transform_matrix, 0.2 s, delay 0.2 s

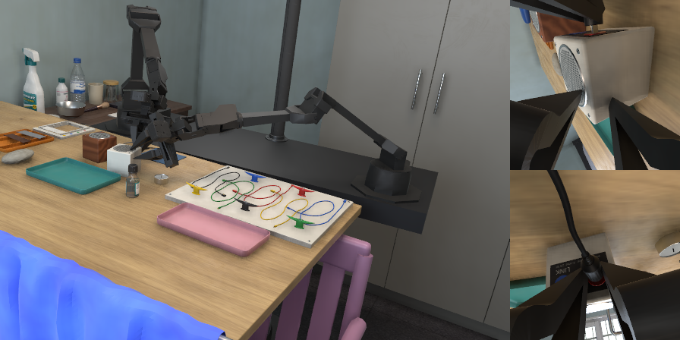R 420 -189 58, 63 12 -76, -19 98 1, 13. L 481 -154 69, 28 -82 -51, 26 57 -78, 25. Camera 1532 618 515, -87 -35 -34, -40 91 11
right matrix: -0.752 -0.187 0.632 0.420 -0.139 0.982 0.125 -0.189 -0.644 0.006 -0.765 0.058; gripper: 0.013
left matrix: -0.924 0.256 0.283 0.481 -0.091 0.572 -0.815 -0.154 -0.371 -0.779 -0.505 0.069; gripper: 0.025

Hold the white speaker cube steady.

right matrix: -0.753 -0.188 0.631 0.426 -0.140 0.982 0.126 -0.188 -0.643 0.007 -0.766 0.058; gripper: 0.003
left matrix: -0.925 0.255 0.282 0.481 -0.091 0.571 -0.816 -0.154 -0.369 -0.780 -0.505 0.069; gripper: 0.022
